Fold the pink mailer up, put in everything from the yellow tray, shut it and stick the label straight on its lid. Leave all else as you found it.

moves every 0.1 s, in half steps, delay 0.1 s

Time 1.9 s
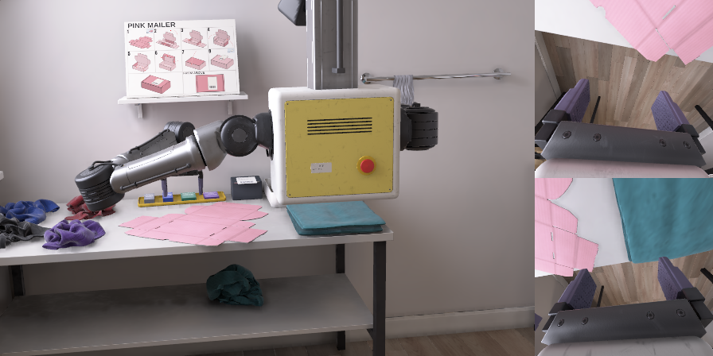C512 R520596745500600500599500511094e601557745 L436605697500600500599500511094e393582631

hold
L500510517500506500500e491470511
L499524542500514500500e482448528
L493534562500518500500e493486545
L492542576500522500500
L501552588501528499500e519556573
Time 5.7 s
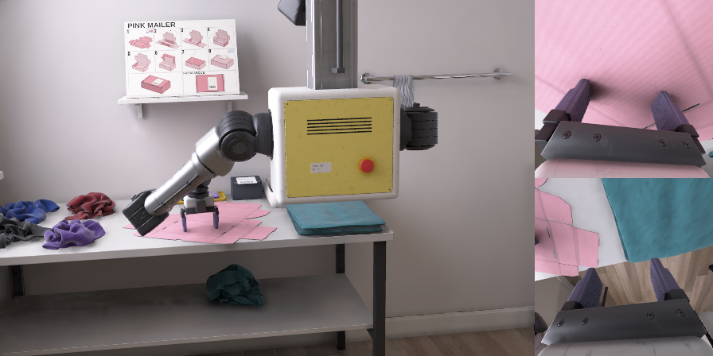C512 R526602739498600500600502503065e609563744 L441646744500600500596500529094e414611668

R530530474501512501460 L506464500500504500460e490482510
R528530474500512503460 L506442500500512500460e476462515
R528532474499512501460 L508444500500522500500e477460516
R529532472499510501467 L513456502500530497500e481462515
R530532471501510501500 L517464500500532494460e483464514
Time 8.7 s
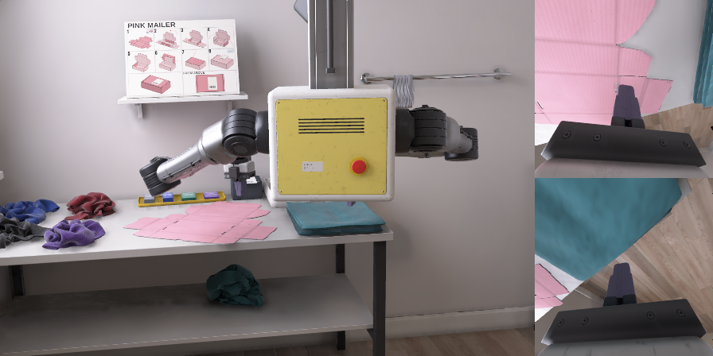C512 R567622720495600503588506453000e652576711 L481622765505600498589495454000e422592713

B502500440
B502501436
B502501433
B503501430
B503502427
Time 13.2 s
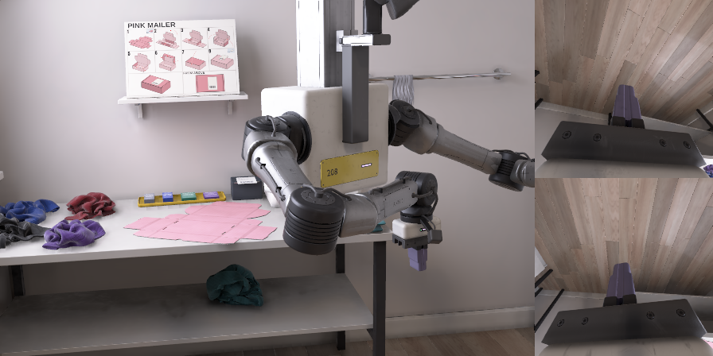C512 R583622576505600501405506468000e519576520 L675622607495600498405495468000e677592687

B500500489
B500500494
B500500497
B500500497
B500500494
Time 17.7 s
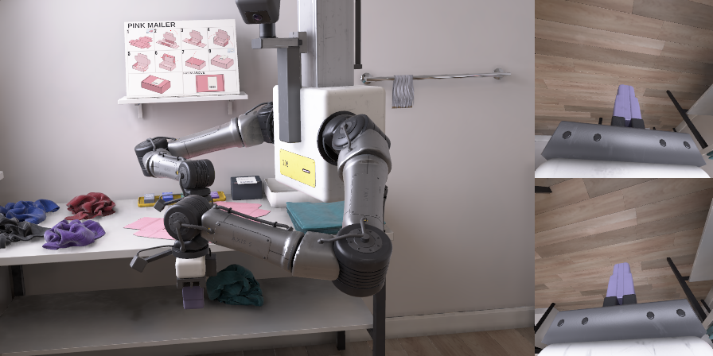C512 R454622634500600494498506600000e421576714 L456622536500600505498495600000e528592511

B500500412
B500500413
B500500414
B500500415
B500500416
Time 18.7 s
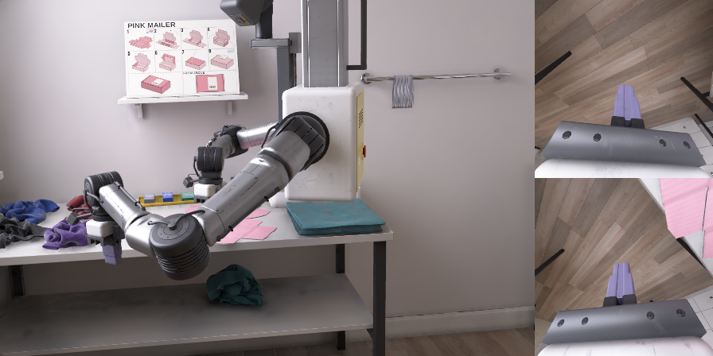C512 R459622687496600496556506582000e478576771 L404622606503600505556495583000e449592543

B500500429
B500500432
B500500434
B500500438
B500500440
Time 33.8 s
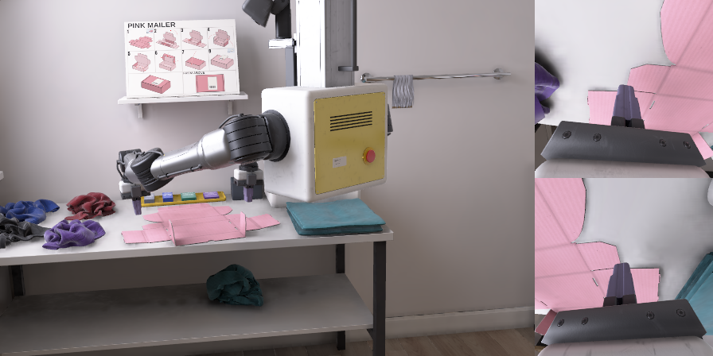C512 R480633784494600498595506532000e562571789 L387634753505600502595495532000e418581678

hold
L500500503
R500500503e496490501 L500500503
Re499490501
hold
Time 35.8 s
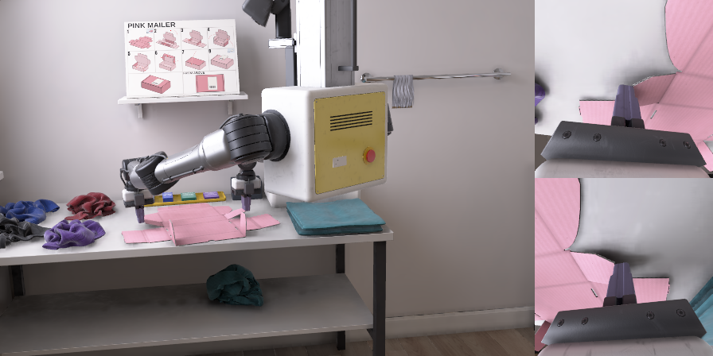C512 R477639784496600499595504532000e558574788 L390639754504600501595496532000e421584679

R482480492 L518480508
R501502499 L500502500
R521524505e520504503 L480526494
R525548506 L479550492
R518558505 L487558495
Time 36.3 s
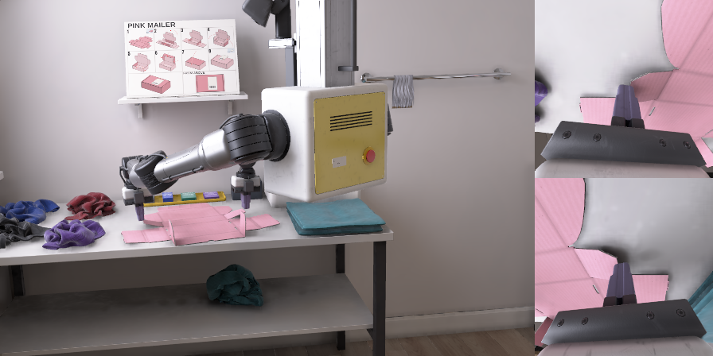C512 R478641784495600499595505532000e560575788 L388642754505600501595495532000e422584681

R508542503 L494542497
hold
hold
hold
R492500500 L503502503
R486496500 L507498507
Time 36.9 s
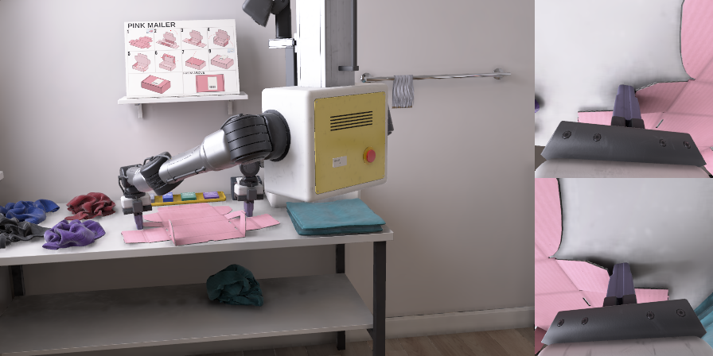C512 R480646784496600498595505532000e560577787 L388646753505600502595495531000e424585682

R483484500 L513482507
R489470500 L515466507
R483462494 L518458508
R478462491 L522460509e485488490
R471462489 L528462509
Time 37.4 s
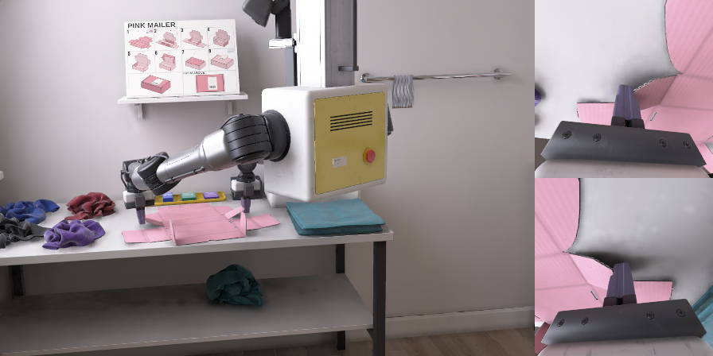C512 R476641784496600499595505532000e557575787 L391640755505600502595495532000e421584680

R468464489 L531466509
R464470488 L535470511
R462476486e463482493 L539476512
R458486485 L542486512
R455494485 L544496514
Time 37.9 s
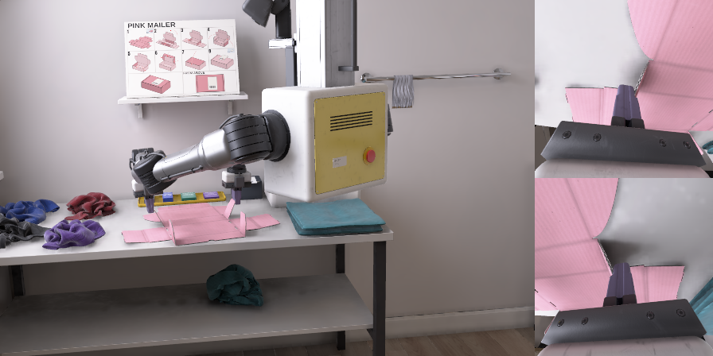C512 R467633781495600499595505532000e548571786 L399632758505600502595495532000e420583679

R459502486500500497500 L541508514499500501500
R465510489 L538516511
R468516489501500499500 L535520511
R471522489 L531522509
R472524488 L528524509
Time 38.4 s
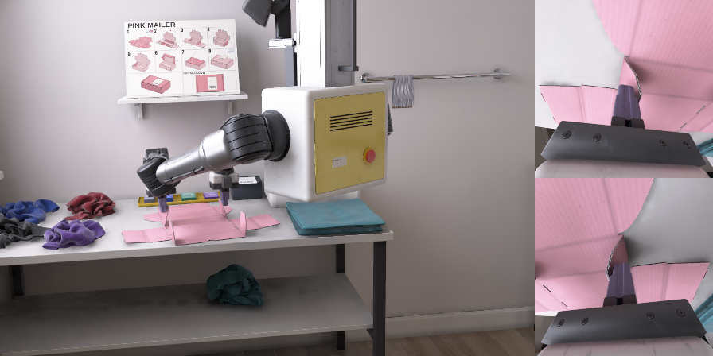C512 R457635778497600499595503532000e538573781 L409635761504600501595496532000e423587681

R473526489 L528526509
R478526491 L524526508
R480526494 L520526506
R486524497 L514524503
R490522496 L511524503
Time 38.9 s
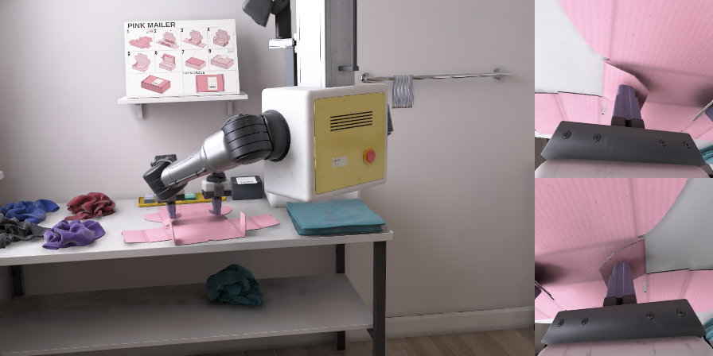C512 R451642775497600499595503532000e532577777 L415642763504600501595496532000e427590682

R496518498 L507518502
R496508498
R499470499 L500470500
R499432499e505460514 L500432500
R499410501e507444519 L497408503501500501500
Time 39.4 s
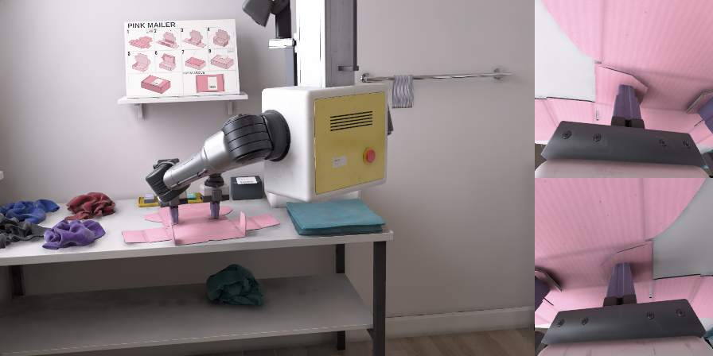C512 R450640775497600499595503532000e532575777 L417640763504600501595496532000e426589682

R498414504e505452514 L499414501e476462498
R501446501 L500446500
L501480499
hold
hold
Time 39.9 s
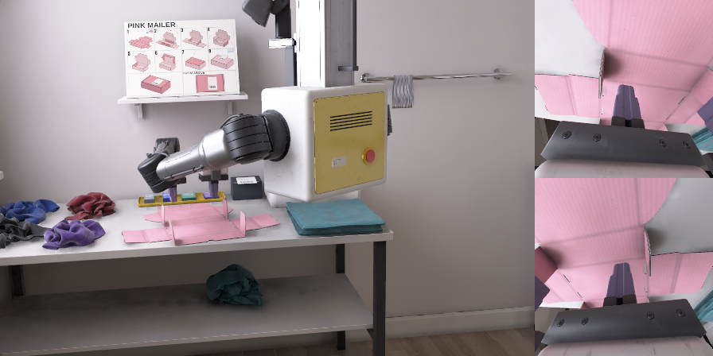C512 R450626775497600499595503532000e533568779 L417626764504600501595496532000e423583682

hold
hold
R499500499 L499502499
L500502497
hold
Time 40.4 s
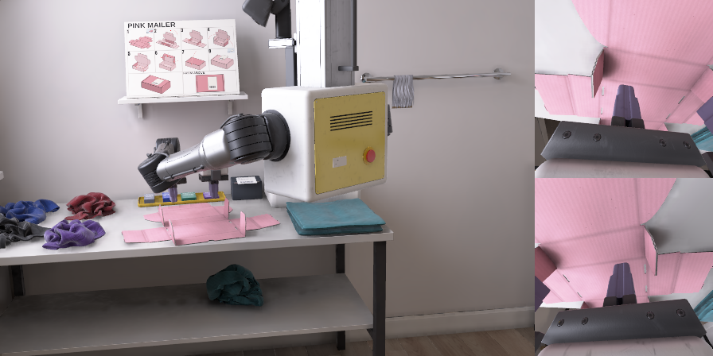C512 R450626775497600499595503532000e532568779 L416626764504600501595496532000e423583681

hold
hold
R509500483500484500540 L509500492499500501540
R519500468500468500540 L517502481499500501540
R527500458501460499540 L523504475499500501540
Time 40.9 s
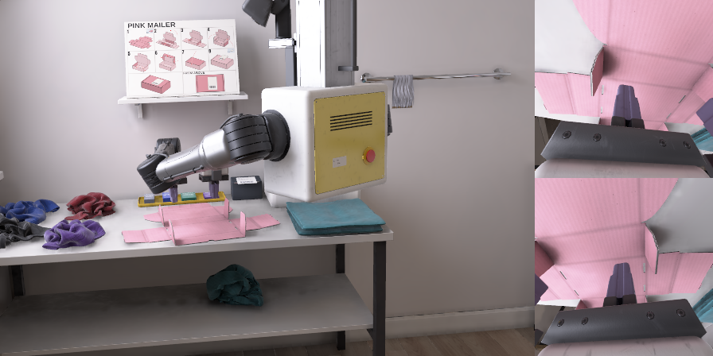C512 R452626772497600499591503542000e534568780 L418626762503600501595497532000e422585680

R525500460501462499540 L522504477499500501540
R522500460500462500540 L522500479499500501540
R524500461500460500540 L522502479499500501540
R524500461501460499540 L523502478501500501540
R524500461500462497540e507492504 L523502478501500501540
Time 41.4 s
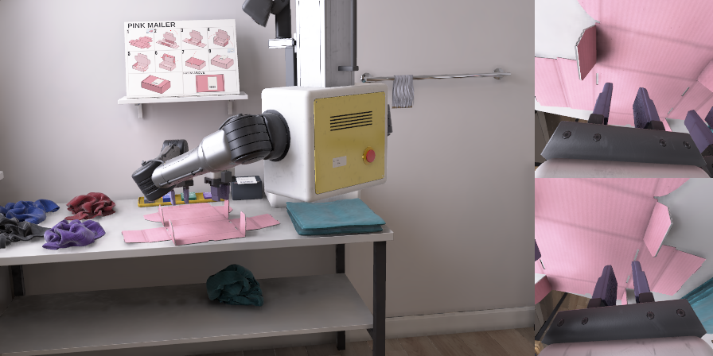C512 R458626761498600499570502572035e538568782 L424627756501600501595498532043e419589674

R522498460499462499540e507492504 L520502478499500501540
R522498460500462500536e507494504 L520502478499500501540
R524500461500462500500 L523502478499500501533
R525500460501462499500 L522502477
R525500460501460499500 L522502477499500501500
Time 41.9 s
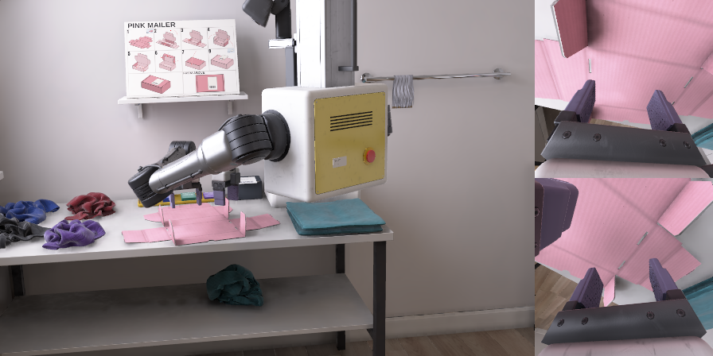C512 R464626750499600499541501591079e539567783 L430627750500600500595500532088e417592670

R524500461500460500500 L522502479
R524500461499462499500 L522502479499500501500
R524498461501462499500 L522502479
R522498460501462499500 L520504478499500501500
R522500460500462500500 L519510479
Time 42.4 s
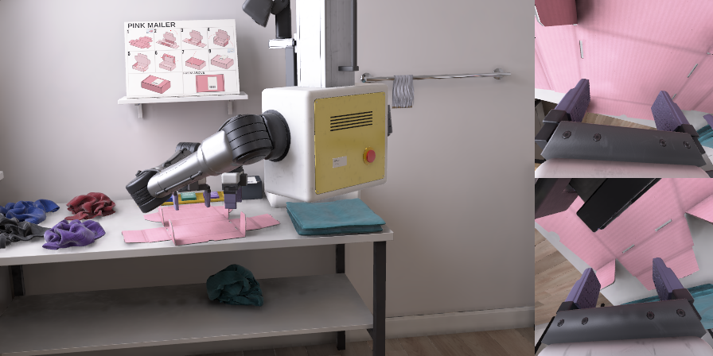C512 R471625740500600500507500600080e539567783 L436628744499600499595502532094e417594666

R524500461500462500500e497492500 L516522485
R525500460501460499500 L510536490
R524498461501460499500 L506550494
R522500462499464499500 L501554499
R515500478499478499500 L500536500e503508497
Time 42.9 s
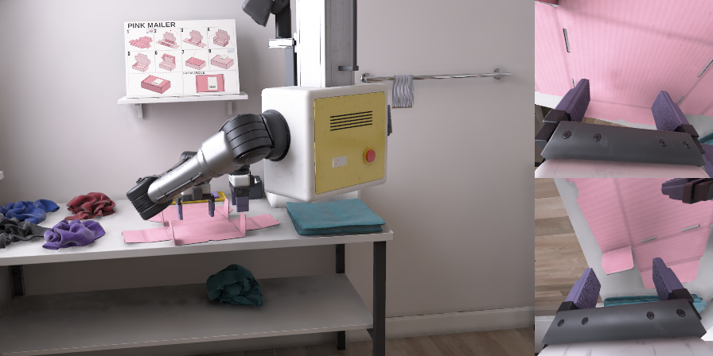C512 R477625730500600500472500596080e538566782 L438638742499600499595502532094e418599664

R506500492 L500512500501500501500
L499498501
hold
R500506500 L500506500
R499538501 L500526500
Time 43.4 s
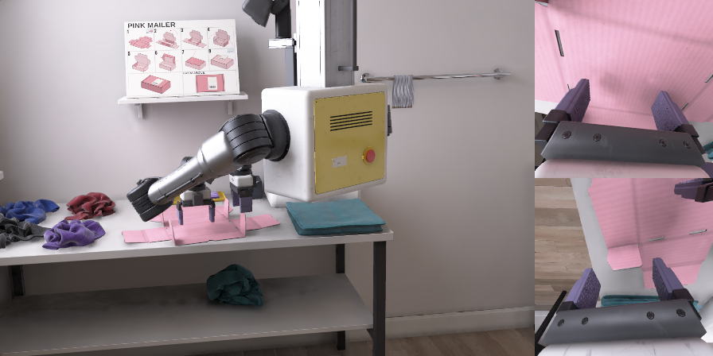C512 R478626729501600500468500595080e538566782 L438640742498600499595502532094e418599663

R497568503 L500546500
R497568503500500503500 L499548499
R497544506 L500536500
R497514514 L500528500499500501500
R497492520
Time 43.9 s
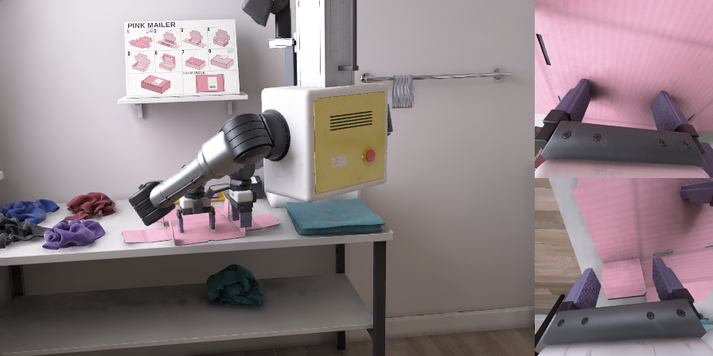C512 R476638730499600500468500595080e538573781 L438646742500600500595500532094e419602663

R495478524
R494472525
R492470535e504472507
R490470542
R487474548
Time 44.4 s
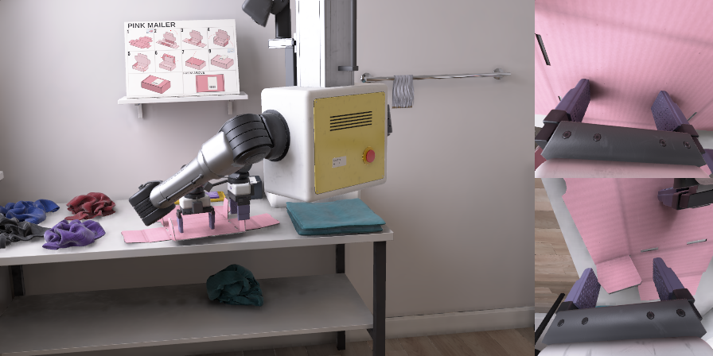C512 R474631737499600499468501595081e540568783 L438646743500600500595500532093e419602663

R487480551
R487488556
R486498560
R486510558
R489518552
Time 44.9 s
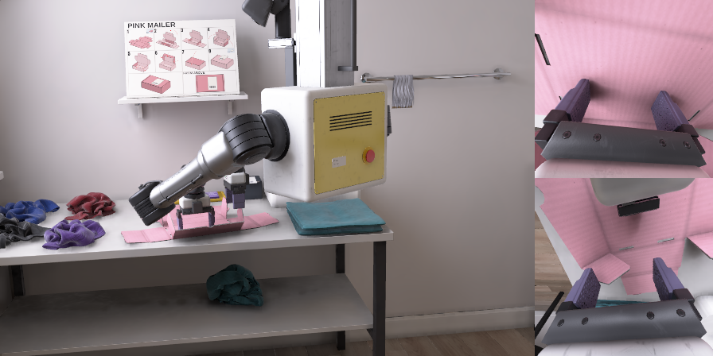C512 R470627749500600498468502595080e543565785 L438646743500600500595500532094e419602663

R492526541
R495530532 L504518493
R500528517 L505480487
R506522503506500500500 L508434482
L509400478
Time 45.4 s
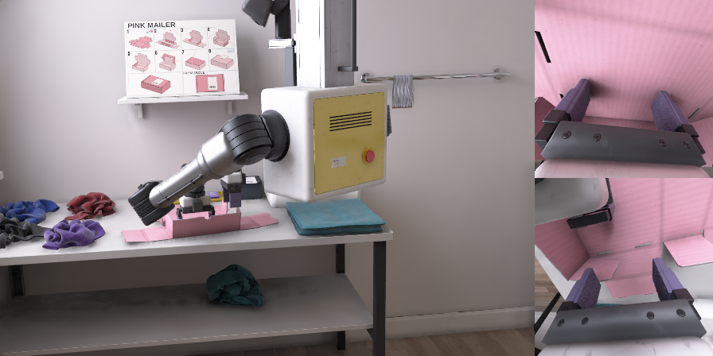C512 R468629757500600498469502595079e543566785 L439640741499600499595501532094e418600662

L509404466e466448493
L521440438e457452469
L530480416e456462448
L526514434e474486458
L512528472e493502481
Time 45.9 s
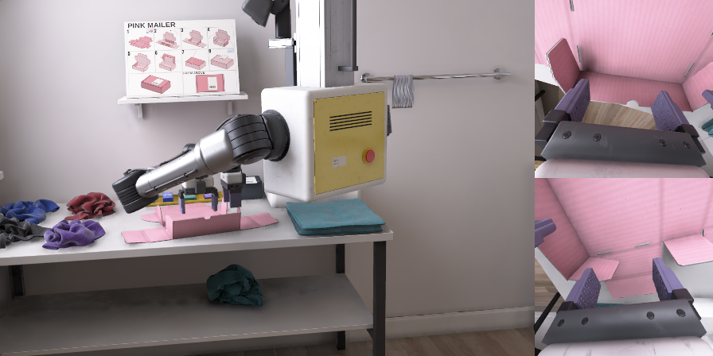C512 R468629757500600498468501595079e543566785 L443628727497600499595503532094e409591655

R504520496 L503530497
R504516496 L501524501
R504496499 L500522500
R500476508
R488476545e500478503
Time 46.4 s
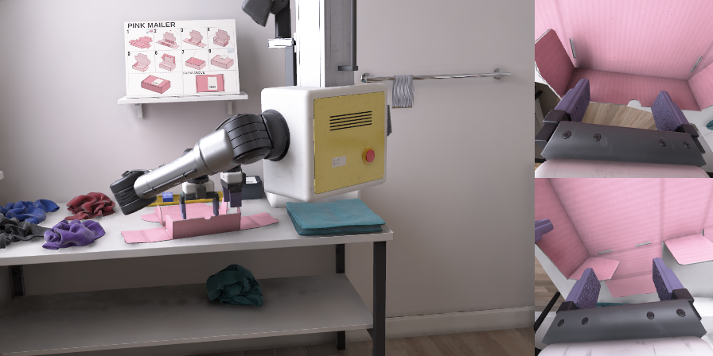C512 R468627757500600499468501595080e543565785 L444631727501600499595500530094e409592654

R472486584
R466496604
R468502594
R480504557
hold
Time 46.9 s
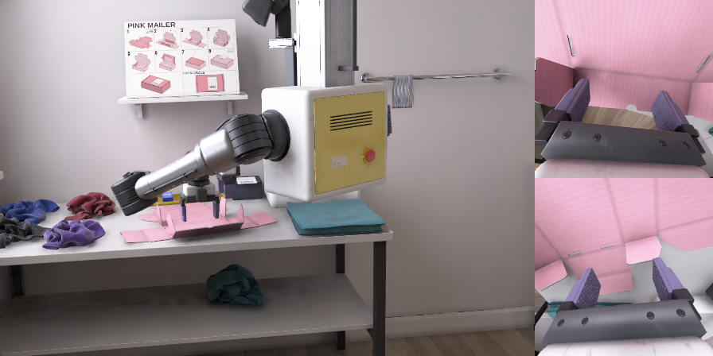C512 R461625778500600500469500595080e541564784 L443632727498600499595502532094e410593654

R500500503
hold
R503500494 L500502503
R512498464500498500500 L494508517
R523494431e511490506 L488514534500498500500
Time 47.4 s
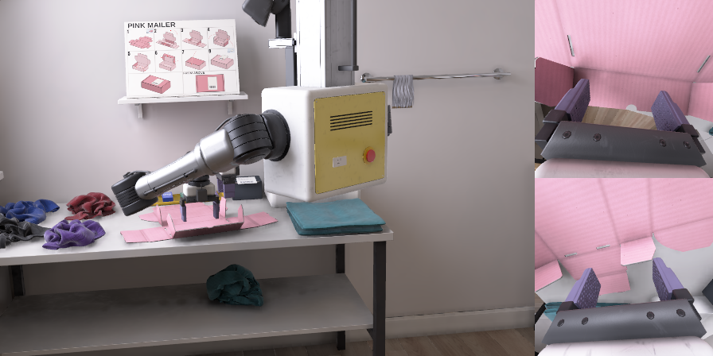C512 R462625776500600500468500595080e542564784 L443633729498600499595502532094e410593655

R529490414500496500500 L485518542500496500500
R531490413 L485518542500496500500
R531492413499496499500 L485516542500496500500
R531492413499496499500 L485516542501496501500
R531490413499496499500e492496497 L485516542501496501500
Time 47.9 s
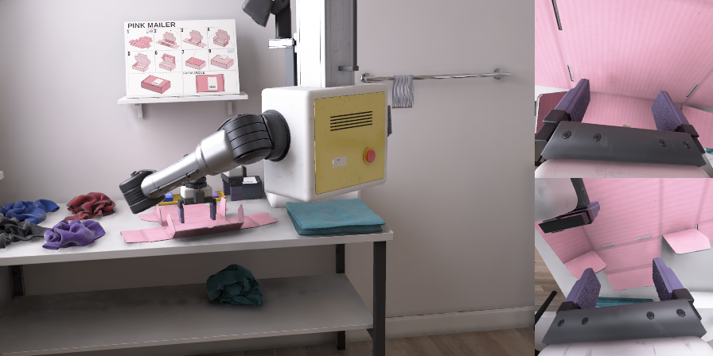C512 R470622754500600500465500594080e544562785 L439637740498600499594503535094e414593663

R529492417500496500500e487494495 L485516539500496500500
R518494447 L489510524
L496504510
hold
hold
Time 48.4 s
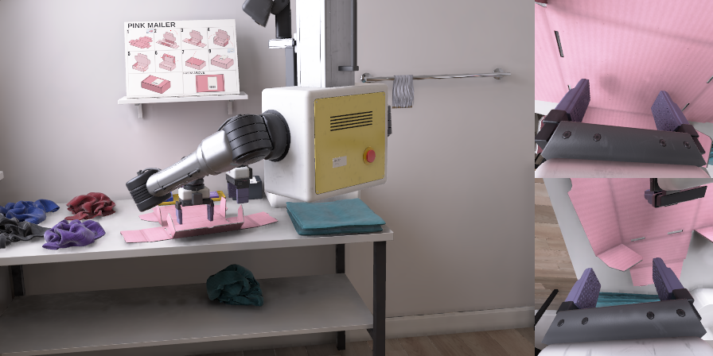C512 R474621742500600501463499593080e542561785 L437640745498600498593503537094e416593667

R501516504499500499500 L503524500503500500500
R504532507 L503546500
R504542507 L503550497
R501538507 L501536499
R494522514 L500526500
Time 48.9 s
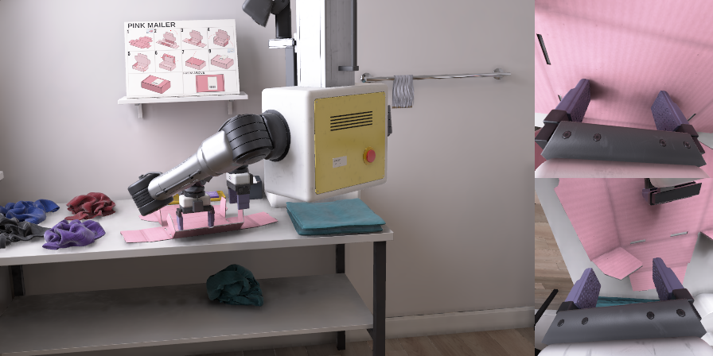C512 R474628743500600500463500593080e543565784 L437646745499600500593501536094e418596666

R492510524500498500500
R491500528
R488494531500500500500
R485496536
R482498542
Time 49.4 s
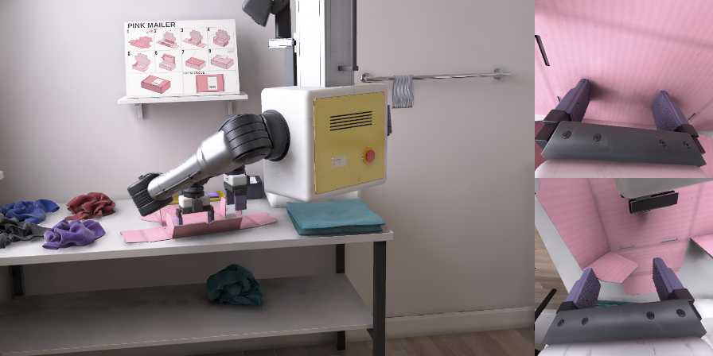C512 R471628750501600499463501593080e543565785 L437646745500600500593500536094e418597666

R480504543
R480508543
R483514541e494502497
R486516535e494502497
R494514522e496500498
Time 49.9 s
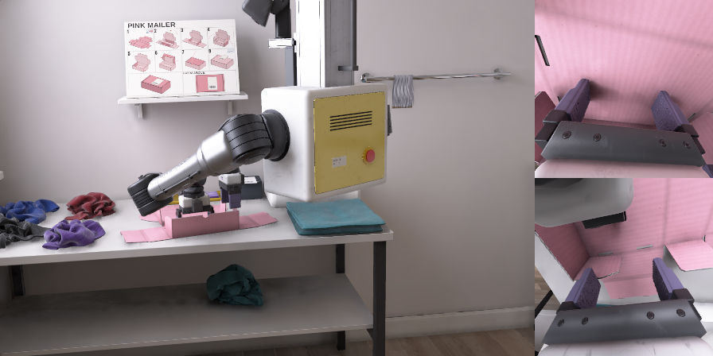C512 R465630760501600499463501593080e542566784 L437646745500600500593500536094e418596666

hold
hold
hold
L502478493
L506432486e478466494
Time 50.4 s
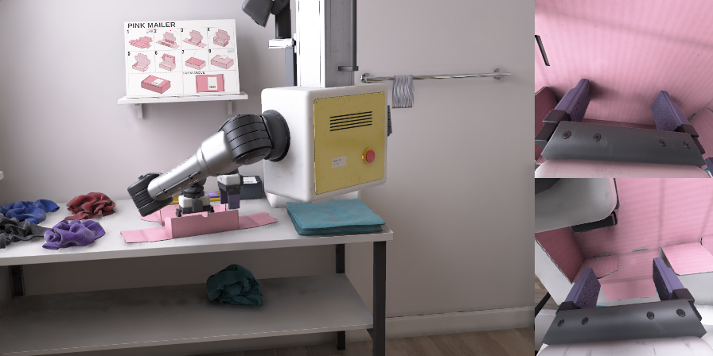C512 R465631761501600498463502593080e541566784 L437645745499600500593501537094e417596666

L509400480
L509404469
L523440443
L535480420
L526514437
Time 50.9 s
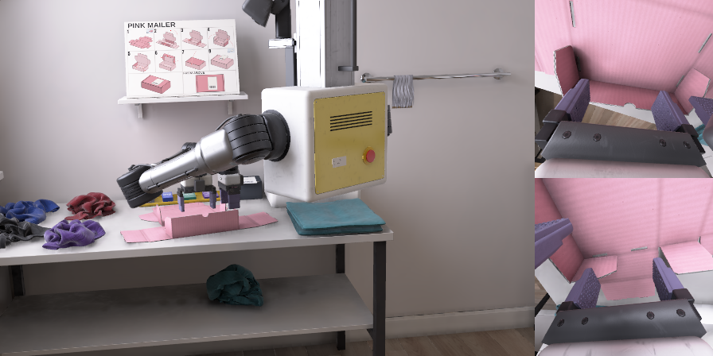C512 R465631761501600499463501593080e541566784 L442627733498600500593502537094e410590659

L509528475
L500528500
L498526504
L498526504
L498526504
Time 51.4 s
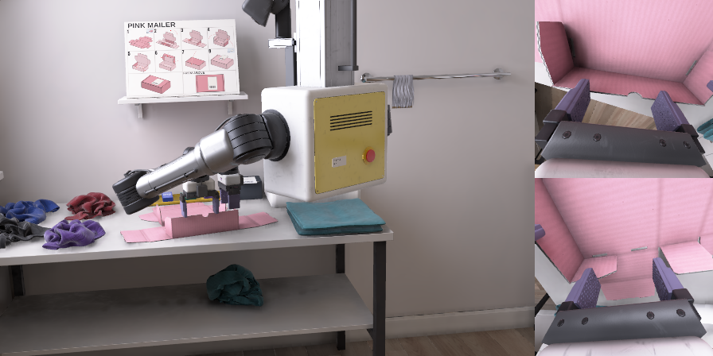C512 R465631761501600499463501593080e541565784 L443629730500600500593500536093e410592656

hold
hold
R498480504
R495462515
R482466550
R472486584
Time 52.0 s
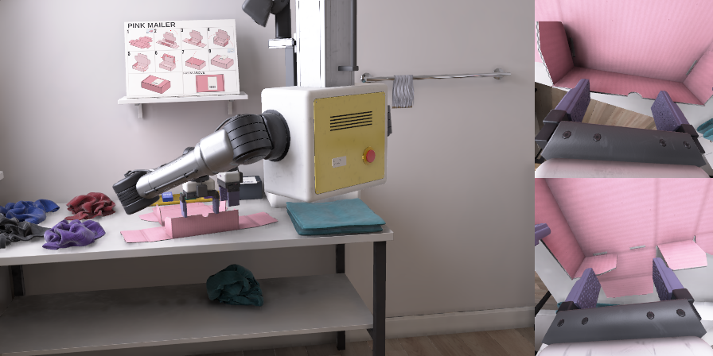C512 R464626763500600499463501593080e541563784 L443629730500600500593500536093e410592656

R466498601
R468500597
R480502560
R494502522
hold
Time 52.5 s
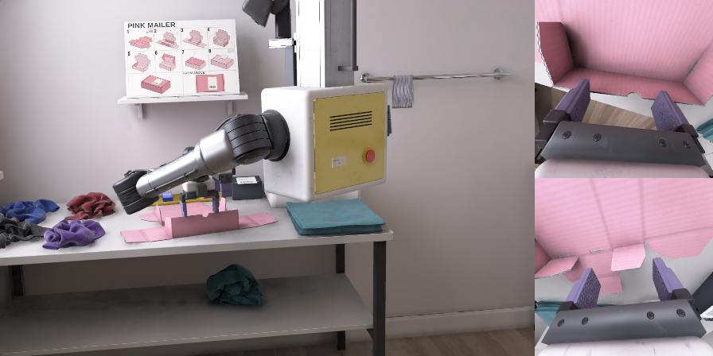C512 R457626783501600499463501593080e537564782 L443629731500600500593500536093e410592657

hold
hold
hold
R504500502
hold
hold
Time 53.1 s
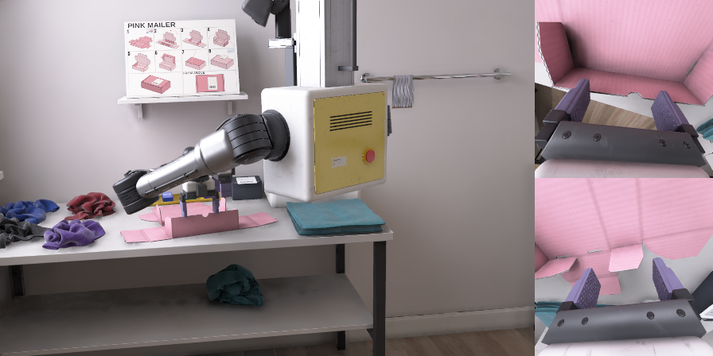C512 R457626784500600500463501593080e538564782 L443629731500600500593500536093e410592657

R503500500
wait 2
R503534503e496514496
R503566503e492530491
R506568497e496530493
R506542494
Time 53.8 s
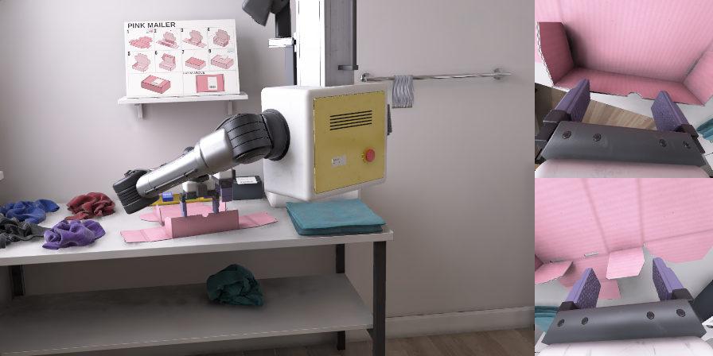C512 R457634784500600499463501593080e536569781 L443629731500600500593500536093e410592657

R507514490
R510494485
R510478482499500499500
R511472473496500498500
R512470466
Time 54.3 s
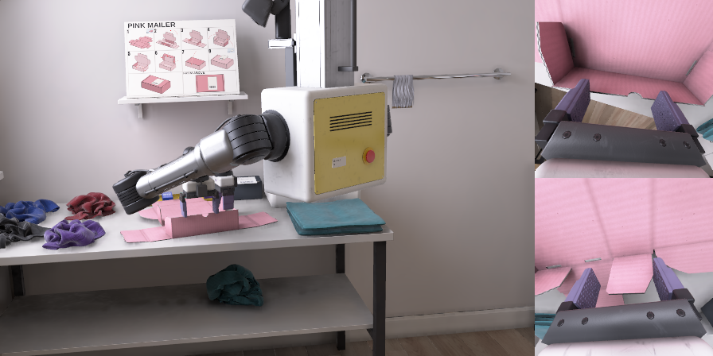C512 R459635781500600500463501593081e538568782 L443629731500600500593500536093e410592657

R515472461494498497493
R518476458493498496500
R518480455492500497487
R521492450492500497500
R523500448493500496482
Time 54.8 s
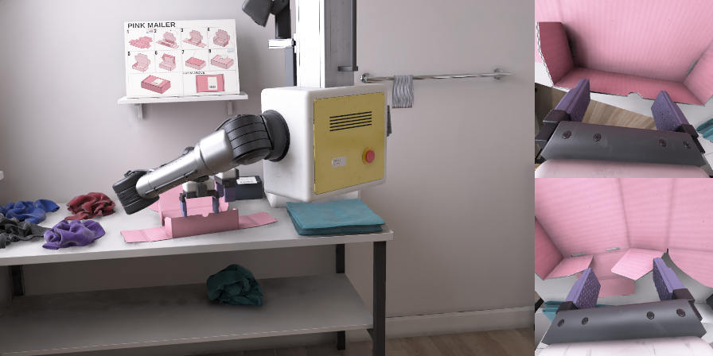C512 R462627772501600496463504593078e541565784 L443629731500600500593500536093e410592656

R523508448493500496500
R521514452493500496500
R518518461e503504500
R515520466
R509520478504498502500
